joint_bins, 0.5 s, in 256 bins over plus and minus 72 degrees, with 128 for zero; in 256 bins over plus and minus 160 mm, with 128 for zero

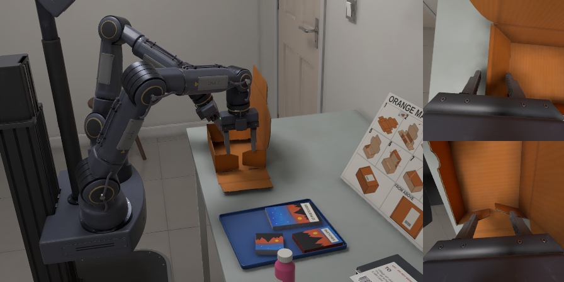R joints -12 29 13 82 -25 78 -58, 491 -117 73, 2 0 -100, 100 -3 2, 68. L joints -32 16 -8 111 -41 40 47, 474 104 46, 47 -2 -88, -4 -100 0, 52. Torso joints 268. Base. Camera 238 -1474 733, 11 90 -42, 99 -15 -6

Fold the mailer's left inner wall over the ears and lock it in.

128 128 128 128 128 128 128 162 111 132 102 144 71 98 184 119 127 128 128 128
